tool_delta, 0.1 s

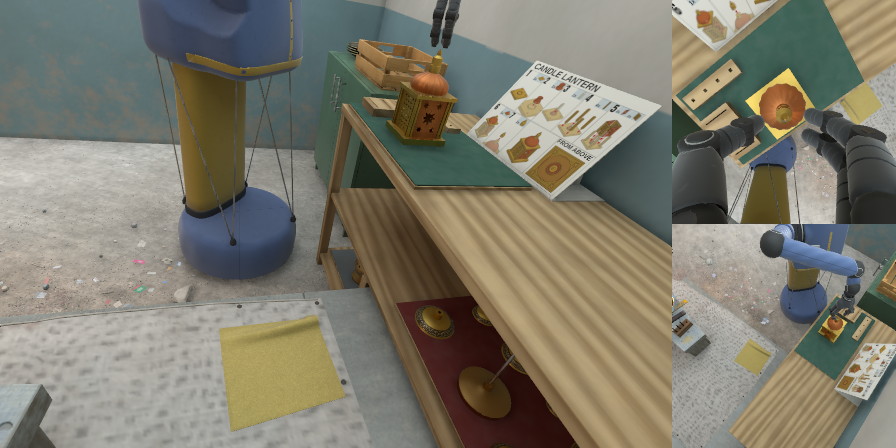R 306 96 1026, 8 99 -8, -42 -4 -91, 50, tips 0 -37 176, 15 35 178, -15 36 178. Camera 1191, 10 59 80, 99 -16 0

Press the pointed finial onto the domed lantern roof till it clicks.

R480509464500500500520t500491500i500510501m500511501
